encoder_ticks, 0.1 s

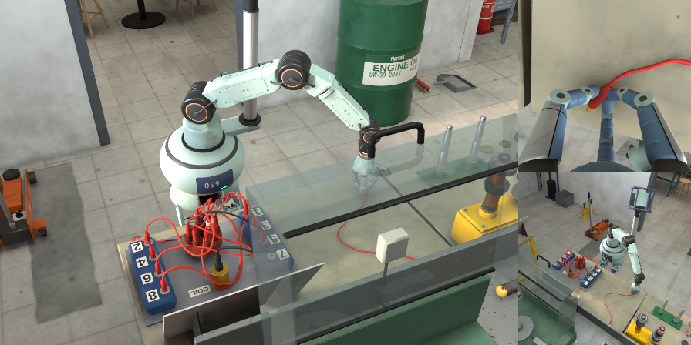R joints -56 54 79 -9 43 159, 313 500 14, 1 0 -100, -12 -99 0, 9, tips 0 -17 146, 7 8 144, -5 7 142. Torso joints 282. Base. Camera 1617 -423 1280, -74 29 -60, 38 92 -3
1413,2664,2944,1940,2538,3863,9,0,-17,146,7,8,144,-5,7,142,282,0,0,2048

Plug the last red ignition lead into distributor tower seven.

1413,2668,2941,1938,2542,3864,10,0,9,130,-12,-12,125,8,-10,129,282,0,0,2048
